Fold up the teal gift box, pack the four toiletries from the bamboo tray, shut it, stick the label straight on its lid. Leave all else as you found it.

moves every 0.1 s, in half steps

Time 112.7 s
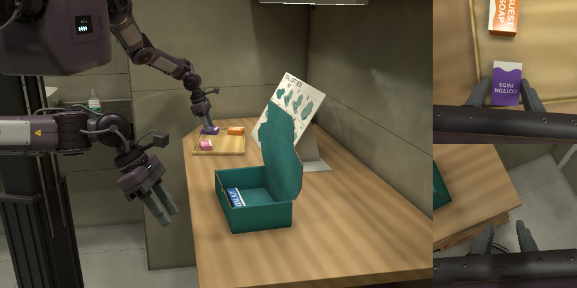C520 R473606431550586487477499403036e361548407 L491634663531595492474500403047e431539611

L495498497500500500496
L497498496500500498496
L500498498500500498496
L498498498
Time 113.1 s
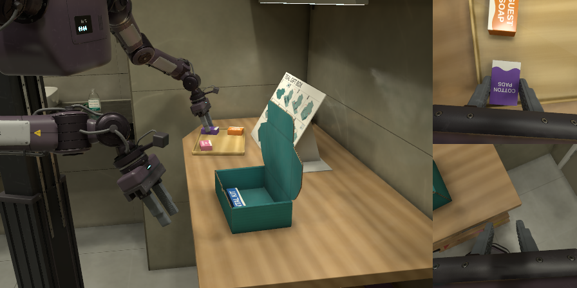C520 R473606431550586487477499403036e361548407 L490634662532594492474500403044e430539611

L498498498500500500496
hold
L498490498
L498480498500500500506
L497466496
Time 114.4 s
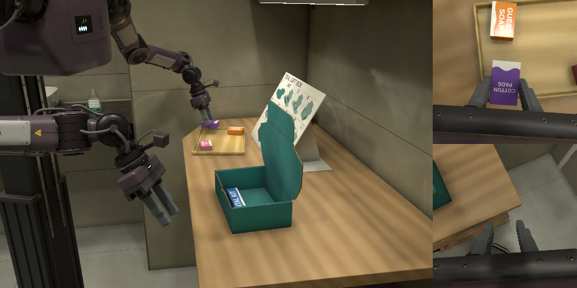C520 R473606431550586487477499403036e361548407 L490626662531595492474500403044e426539612

L495496495
hold
hold
hold
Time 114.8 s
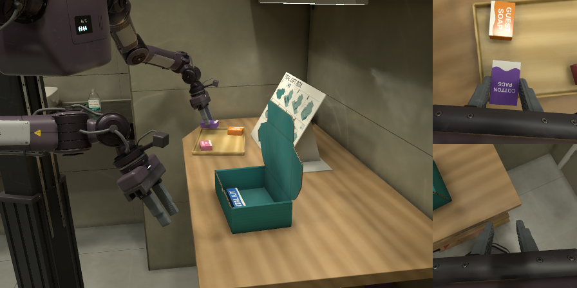C520 R473606431550586487477499403036e361548407 L490626662531595492474500403044e425539612

L503482463499498496500
L509468427498496490500
L505476407498494490500
L508490401498494490500
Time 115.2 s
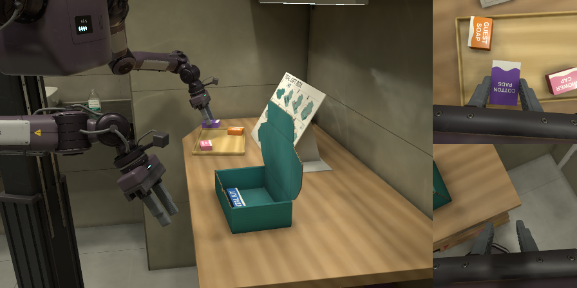C520 R473606431550586487477499403036e361548407 L492622647537593492478501402044e414546605

L513498396498494490500
L517500397499492492500
L518496401499490494500
L518492401501488496500
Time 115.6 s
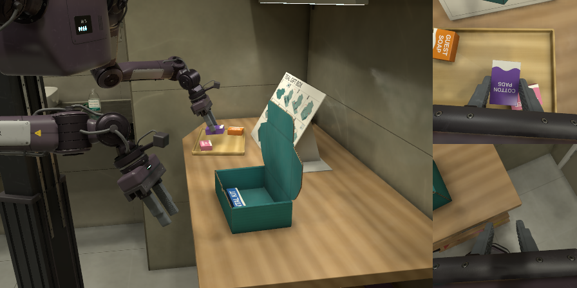C520 R473606431549586487477499403036e362548407 L496621625542591495485501401044e405555591

L516490399502486498500
L514488400500484498500e477524431
L514486400500482498500e481522432
L512486400500482502500e480516439
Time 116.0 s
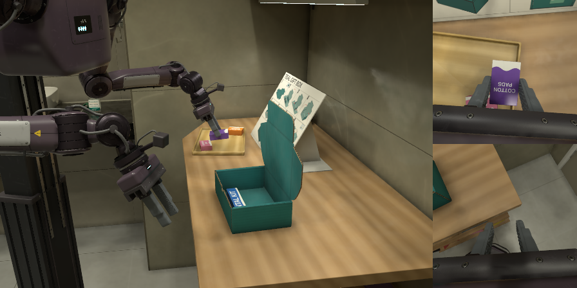C520 R473606431550586487477499403036e362548407 L500619603543590501498502400044e399560576

L508488401501482504500
L506492401501484504500
L502494402501484504500
L502494400501486504500
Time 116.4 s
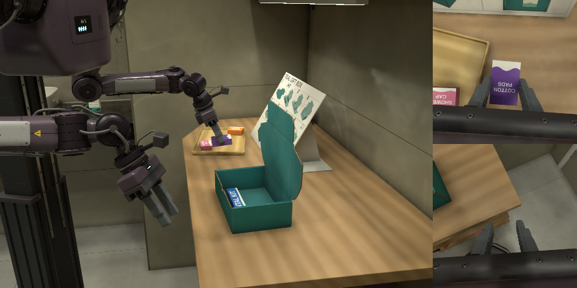C520 R473606431550586487477499403036e362548407 L502617581539592507511503401044e395561567

L504494400501488504500
L508494401499490504500
L512494402499492504500
L516490401498494502500
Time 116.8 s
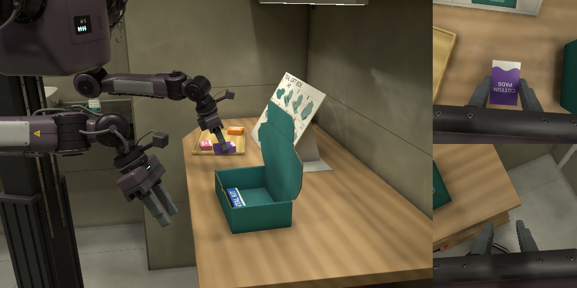C520 R473606431550586487477499403036e362548407 L504616559535593510518503402044e396560574

L520488403496496503500
L527486403496498503500
L531482405498500502500
L536480408498502502500
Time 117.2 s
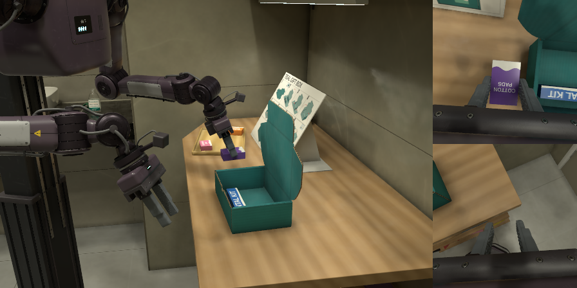C520 R473606431550586487477499403036e362548407 L511613538533594509519502402044e412562579

L540482409496502503500
L542484409
L543498413496502501500
L543512423
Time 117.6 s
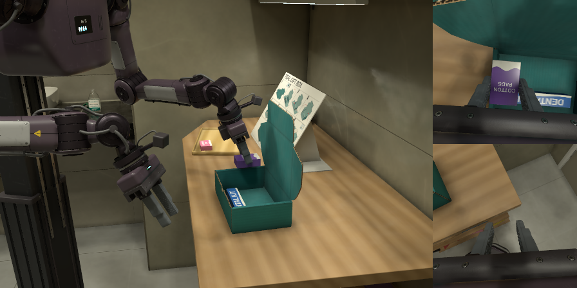C520 R473606431550586487477499403036e362548407 L521611518532595507518501402044e430565571

L526512452
L507502484498502498500
L498498500
hold
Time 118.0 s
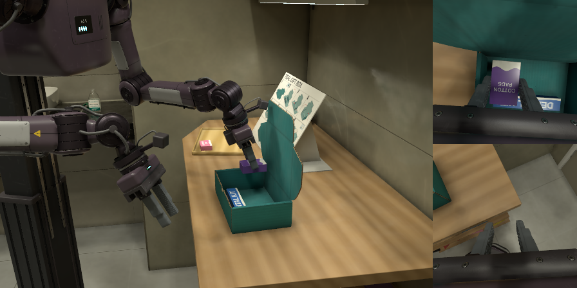C520 R473606431550586487477499403036e361548407 L523612514533594505517500401044e434565567

hold
hold
L500500502
L501502504
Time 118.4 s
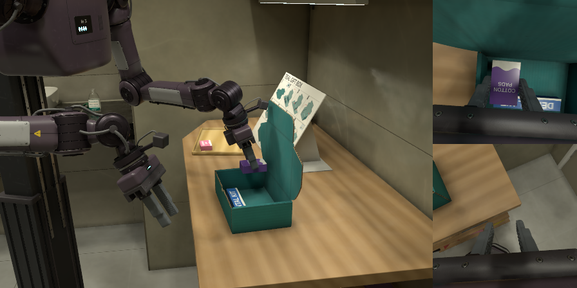C520 R473606431550586487477499403036e362548407 L524613514532594505517500401044e434565567

hold
hold
hold
L498536500
L498574500
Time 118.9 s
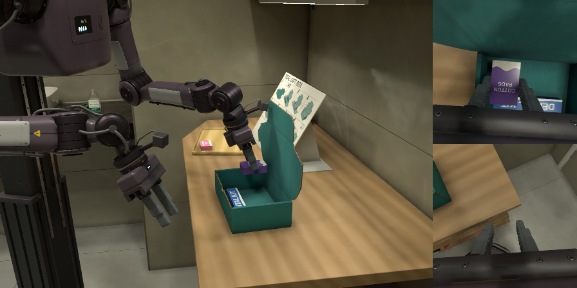C520 R473606431550586487477499403036e361548407 L523616514532594505517500401044e434565567

L498584502
L500574502500500500500
L498554502
L496532501500500500510
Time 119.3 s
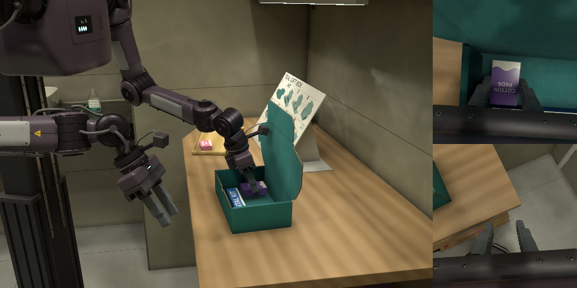C520 R473606431550586487477499403036e362548407 L524632514532595506517500402044e435565566

L496512501500500500507
L498502500
hold
hold
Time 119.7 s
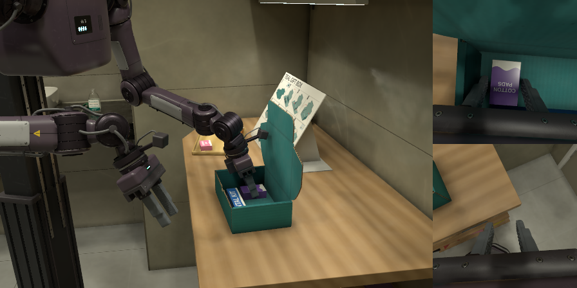C520 R473606431550586487477499403036e361548407 L523634514532595506517500402052e436565566

hold
L498498502
hold
hold
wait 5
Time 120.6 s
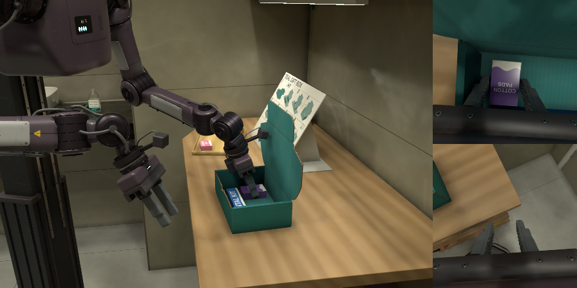C520 R473606431550586487477499403036e361548407 L524634514532595506517500402051e436565566

L496452501500500500505
L497408505500500500513
L492406522500500498500
L484426544500500498521
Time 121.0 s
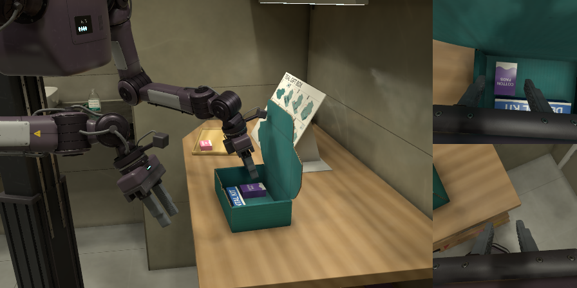C520 R473606431550586487477499403036e361548407 L522618517533594506517500401070e433565568

L473462572500502498500
L467494594502502498508
L464510602502502498500e425490536
L464512602501502496508e424486526
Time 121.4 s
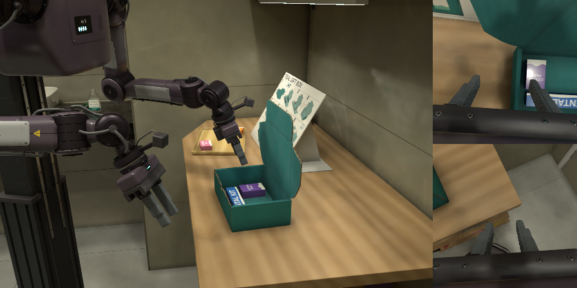C520 R473606431550586487477499403036e361548407 L516616537535594505516500401087e418564575

L464506602501500496500e421486511
L464500600501500496500
L464496600
L464496600502500498500
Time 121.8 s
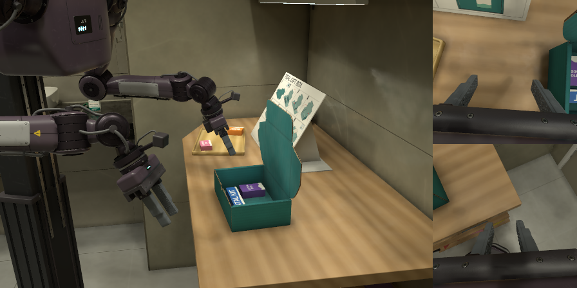C520 R473606431550586487477499403036e362548407 L508616559537593505515500401088e401561573

L464498600
L464502602502502500500
L462504603e493504461
L462504603500500502500e507508474
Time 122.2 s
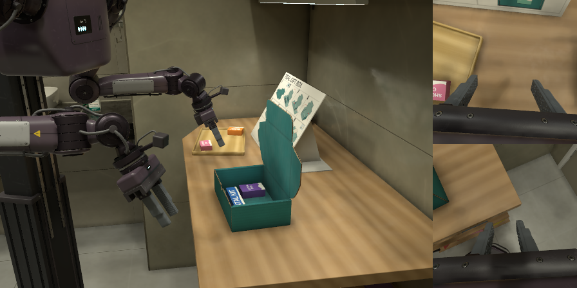C520 R473606431550586487477499403036e362548407 L500617581538592506514500401088e394561563

L462500603501500504500
L462496601499500506500
L462490601
L464490600499500504500
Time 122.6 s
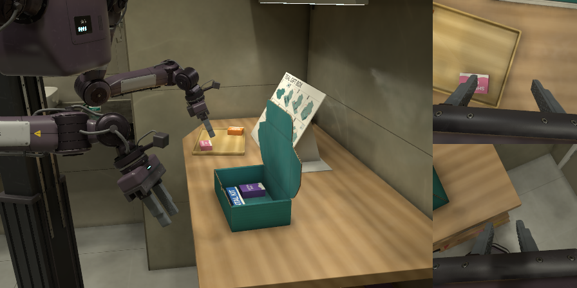C520 R473606431550586487477499403036e362548407 L492616603535594505514500401088e400564562

L465504594499500506500
L469518583
L479516549500502502500
L493504516
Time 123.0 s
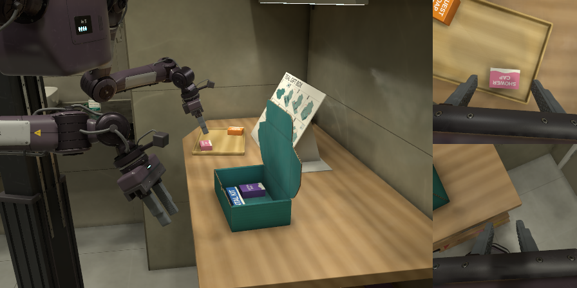C520 R473606431550586487477499403036e362548407 L486619618533594504513499401088e402563571

hold
hold
hold
L498498498
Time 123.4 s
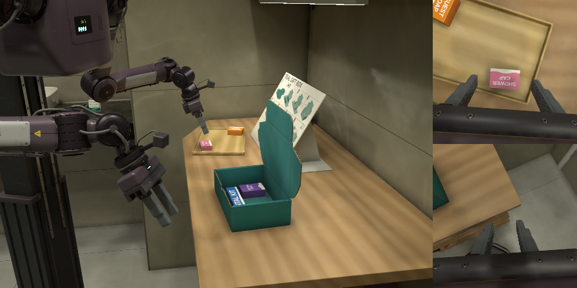C520 R473606431550586487477499403036e362548407 L487618618533594504513500401088e403563572

L498520500
L498558500500498500500
L498570498
L496552499
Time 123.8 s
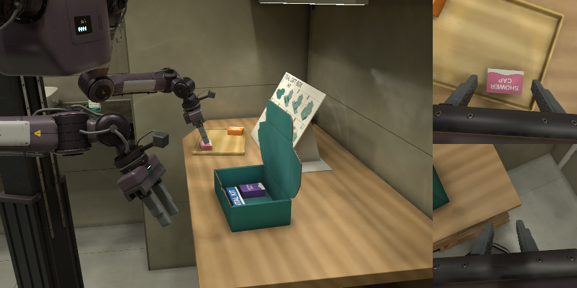C520 R473606431550586487477499403036e362548407 L487630618532595504514500401088e401562571

L498530500
L498516500
L498508500
hold
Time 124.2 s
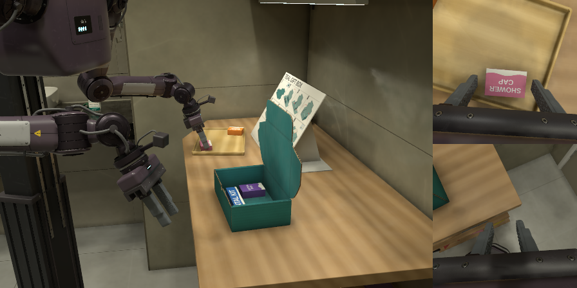C520 R473606431550586487477499403036e362548407 L487633618532594504514500401088e400562571

hold
L498498500500500500496
hold
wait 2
L498500498500500500496
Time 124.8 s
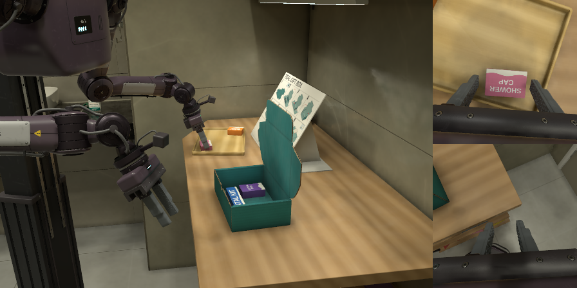C520 R473606431550586487477499403036e362548407 L487633618532595504514500401084e400562571

hold
L498498498500500500496
L498498500
L498498500500500500496
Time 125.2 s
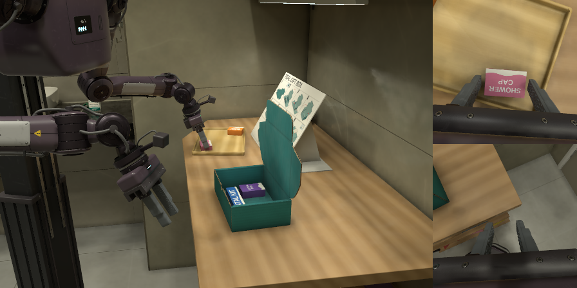C520 R473606431550586487477499403036e362548407 L487633618532595504514500401076e400562571

hold
L498498500500500500496
hold
L498500498500500500496
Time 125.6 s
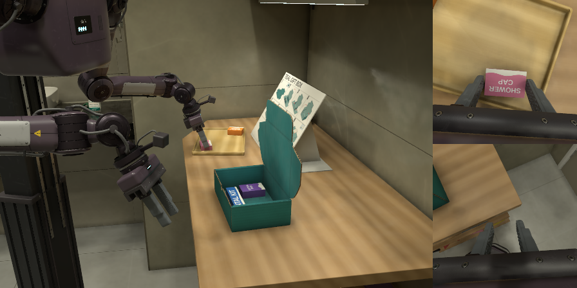C520 R473606431550586487477499403036e362548407 L487633618532595504514500401068e400562571

hold
L498500498500500500496
hold
L498498500500500500496
L498490500
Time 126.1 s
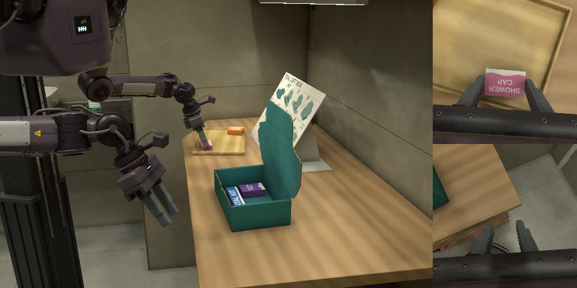C520 R473606431550586487477499403036e362548407 L487633618532595504514500401065e400562571

L498480500
L498466498500500500506
L498460498
L498472500
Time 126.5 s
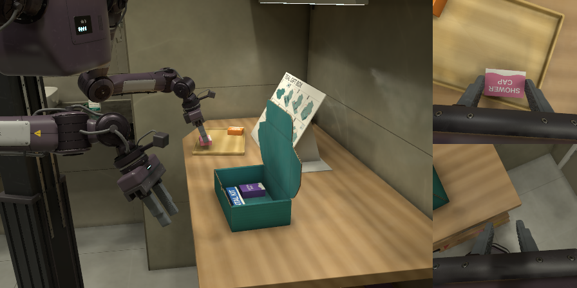C520 R473606431550586487477499403036e362548407 L486627618532595505514500401065e401562571

hold
hold
L498498500
L501494494
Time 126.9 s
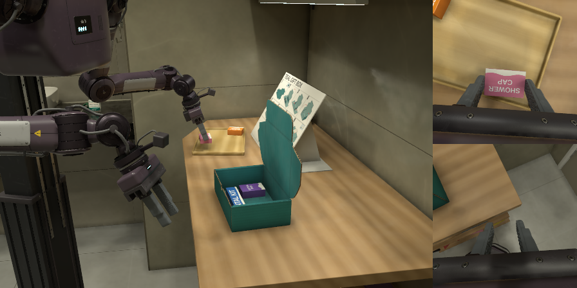C520 R473606431550586487477499403036e362548407 L487626618532595504514500401065e401562571

L509480464501500496500
L518468432503498493500
L522474410503498493500
L526488401501498494500
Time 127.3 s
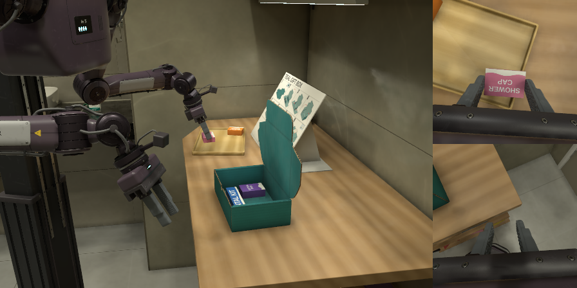C520 R473606431550586487477499403036e362548407 L490621605535593506515501401065e398563563

L528494401501498496500
L528494401501498496500
L526492401501500496500
L527488403501500496500
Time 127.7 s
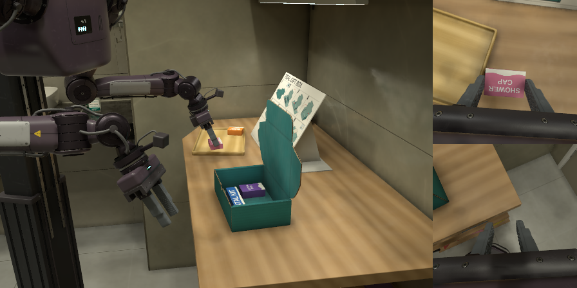C520 R473606431550586487477499403036e362548407 L497620583537592508516502401065e391561559

L527484403
L526482401
L526482401
L526484401498500498500
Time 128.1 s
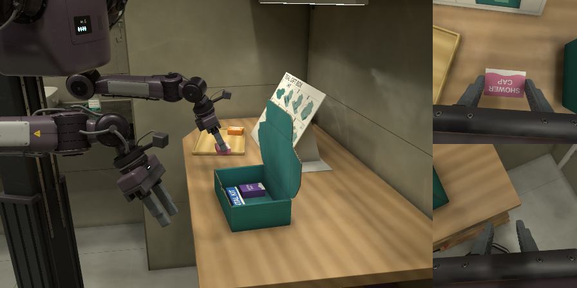C520 R473606431550586487477499403036e362548407 L503616561538592508516502401065e393560571

L524488402496500501500
L524490402496500503500
L526492401499500504500
L526494401
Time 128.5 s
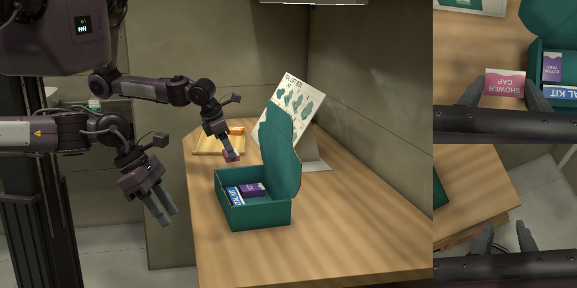C520 R473606431550586487477499403036e362548407 L510614540537593507517501401065e410562579

L526492400498500502500
L526490400496500503500
L526486401497500505500
L524484402
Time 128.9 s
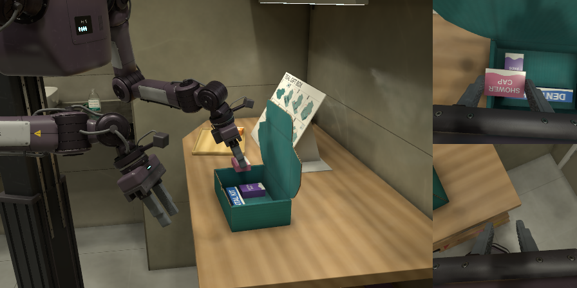C520 R473606431550586487477499403036e362548407 L516613518534594506517501401065e429565573

L526484401498500502500
L527486403
L526500410498500502500
L522516421
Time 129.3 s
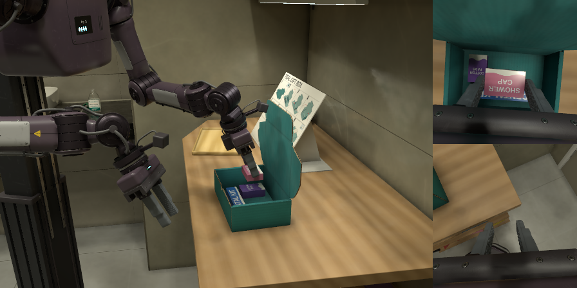C520 R473606431550586487477499403036e361548407 L522611497533594507517501402065e444564560

L511514451498500500500
L501502486
hold
hold
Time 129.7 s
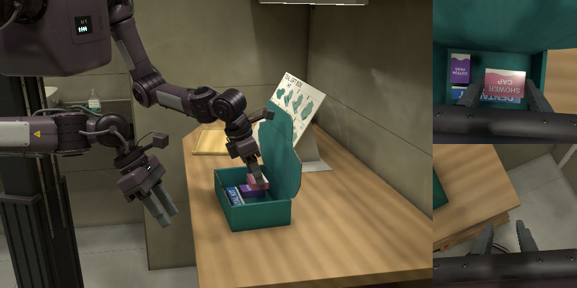C520 R473606430550586487477499403036e361548407 L524613490532594506518500402065e447564555

L499500504
hold
hold
L500500502
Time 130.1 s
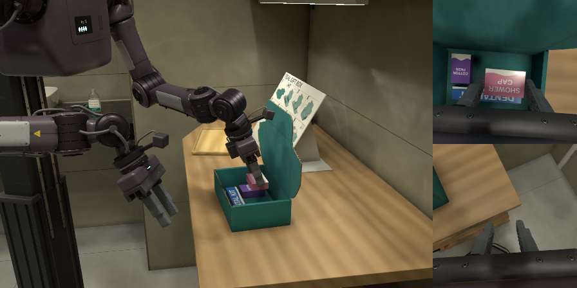C520 R473606431550586487477499403036e361548407 L524613490532594506517500402065e447564555

hold
hold
hold
L496534511
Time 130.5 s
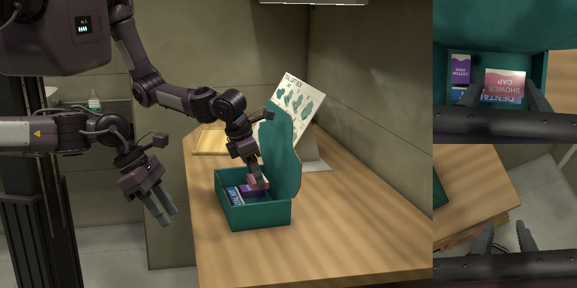C520 R473606431550586487477499403036e361548407 L524613490533594506517500402065e447564555

L495570515500498500500
L496584513
L499576504
L498556500498500500500
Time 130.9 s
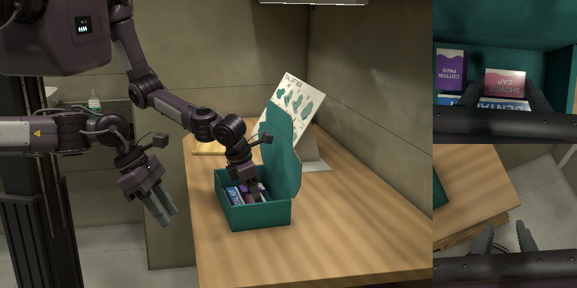C520 R473606431550586487477499403036e361548407 L524631492532595506518500402065e444565553

L496534501
L488514500
L480502500
L473502499
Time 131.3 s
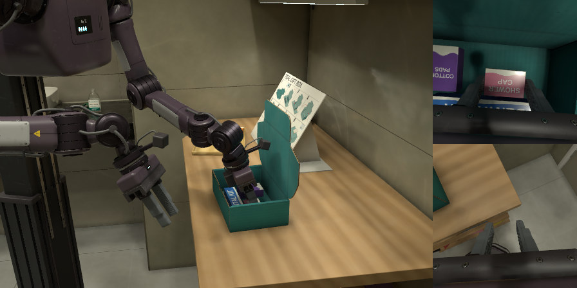C520 R473606431550586487477499403036e361548407 L522634492532594506518500402065e443565553

L475502499500500500510
L484502501500500500507
hold
hold
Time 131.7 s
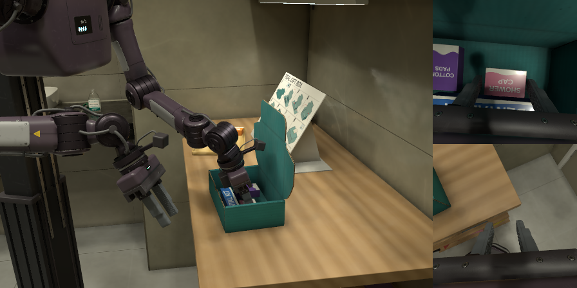C520 R473606431550586487477499403036e361548407 L519634491532594506518500402075e442565554

hold
hold
hold
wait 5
L498496502500500500496
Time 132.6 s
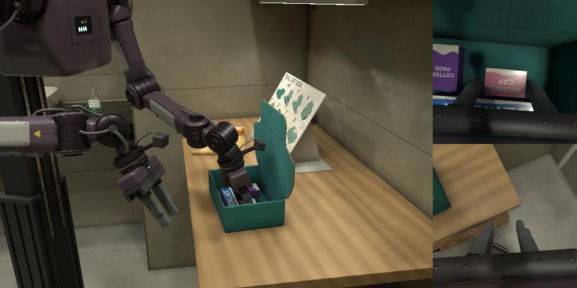C520 R473606431550586487477499403036e361548407 L519634491532594506518500402072e441565554

hold
hold
L498500502500500500496
L498500502500500500496
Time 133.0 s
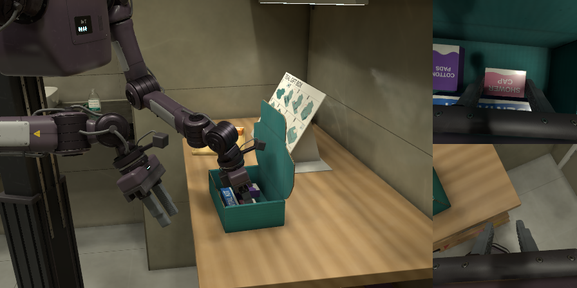C520 R473606431550586487477499403036e361548407 L519634492532594506518500402066e442565554

L498500502500500500496
hold
L498500502500500500496
L498498502
L498492502
L496490501500500500506
